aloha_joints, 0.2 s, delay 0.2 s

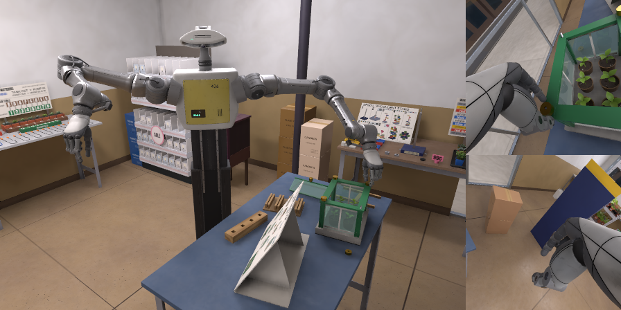R joints 51 109 -60 136 60 -54 72, 521 -453 440, 0 0 -100, 98 -21 0, 21, tips 14 24 134, 17 77 136, 7 47 80, -11 43 71. L joints -37 83 6 95 93 -25 -13, 368 728 184, -1 0 -100, -100 -1 1, 18, tips 15 -27 134, 17 -75 135, 6 -47 80, -11 -43 71. Torso joints 898. Base. Camera 1613 0 851, -93 7 -37, 9 100 -2
[-0.648, 1.454, 0.104, 1.666, 1.627, -0.436, -0.226, 0.17, 0.015, -0.027, 0.134, 0.017, -0.075, 0.135, 0.006, -0.047, 0.080, -0.011, -0.043, 0.071, 0.887, 1.896, -1.041, 2.368, 1.040, -0.940, 1.258, 0.21, 0.014, 0.024, 0.134, 0.017, 0.077, 0.136, 0.007, 0.047, 0.080, -0.011, 0.043, 0.071, 0.898, 0.000, 0.000, 0.000]

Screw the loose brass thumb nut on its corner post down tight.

[-0.662, 1.461, 0.108, 1.673, 1.623, -0.417, -0.214, 0.17, 0.015, -0.027, 0.134, 0.017, -0.074, 0.135, 0.006, -0.047, 0.080, -0.011, -0.044, 0.071, 0.892, 1.899, -1.037, 2.368, 1.050, -0.942, 1.253, 0.20, 0.014, 0.024, 0.134, 0.016, 0.077, 0.135, 0.007, 0.047, 0.080, -0.011, 0.043, 0.071, 0.896, 0.000, 0.000, 0.000]
